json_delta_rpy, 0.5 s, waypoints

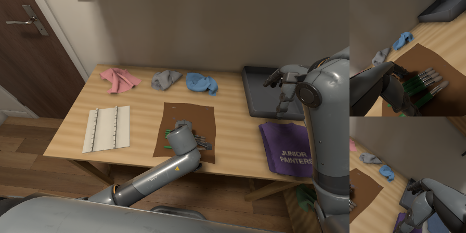R 462 -230 308, 0 0 -100, 100 0 0, 96, tips 17 -13 122, 29 106 123, 6 107 125, -18 107 121. L 444 8 27, 0 0 -100, -100 -4 0, 96, tips 17 13 122, 29 -104 124, 6 -107 125, -18 -107 121. Base. Head 8 55. Camera 122 10 650, 57 8 -82, 14 -99 0

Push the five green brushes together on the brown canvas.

{"right": {"position": {"x": -0.2, "y": 0.1, "z": -0.3}}, "left": {"position": {"x": 0.0, "y": -0.5, "z": -7.7}, "rotation": {"roll": -0.1, "pitch": 0.0, "yaw": 0.0}, "thumb": {"thumb_x": 0.2, "thumb_y": -0.5, "thumb_z": 0.0}, "index": {"index_x": 0.1, "index_y": -2.0, "index_z": -0.2}, "middle": {"middle_x": 0.0, "middle_y": -0.2, "middle_z": 0.0}, "ring": {"ring_x": 0.1, "ring_y": 0.7, "ring_z": 0.0}}}
